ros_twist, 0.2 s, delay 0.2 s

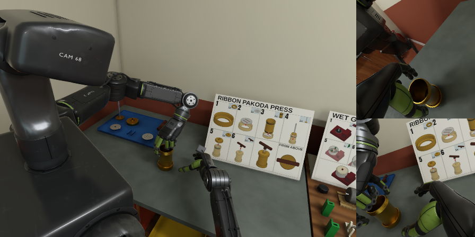R 490 99 78, -13 81 -57, 99 16 0, 86, tips 15 -3 124, 23 97 126, 6 98 126, -10 40 66, -21 39 59. L 459 208 100, -1 0 -100, 100 8 0, 76, tips 15 -1 124, 24 -92 125, 7 -92 125, -10 -41 65, -21 -40 59. Base. Camera -16 -346 669, 60 62 -50, 74 -67 5

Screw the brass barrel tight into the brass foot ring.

right_twist: {linear: {x: 0.000, y: 0.000, z: 0.000}, angular: {x: 0.00, y: 0.00, z: 0.00}}
right_gripper: {position: 0.086}
right_thumb: {thumb_x: 0.000, thumb_y: 0.000, thumb_z: 0.000}
right_index: {index_x: 0.000, index_y: 0.000, index_z: 0.000}
right_middle: {middle_x: 0.000, middle_y: 0.000, middle_z: 0.000}
right_ring: {ring_x: 0.000, ring_y: 0.000, ring_z: 0.000}
right_little: {little_x: 0.000, little_y: 0.000, little_z: 0.000}
left_twist: {linear: {x: 0.000, y: 0.000, z: 0.000}, angular: {x: 0.01, y: -0.03, z: 1.99}}
left_gripper: {position: 0.075}
left_thumb: {thumb_x: 0.000, thumb_y: 0.000, thumb_z: 0.000}
left_index: {index_x: 0.000, index_y: 0.000, index_z: 0.000}
left_middle: {middle_x: 0.000, middle_y: 0.000, middle_z: 0.000}
left_ring: {ring_x: 0.000, ring_y: 0.000, ring_z: 0.000}
left_little: {little_x: 0.000, little_y: 0.000, little_z: 0.000}
cmd_vel: {linear: {x: 0.000, y: 0.000}, angular: {z: 0.00}}
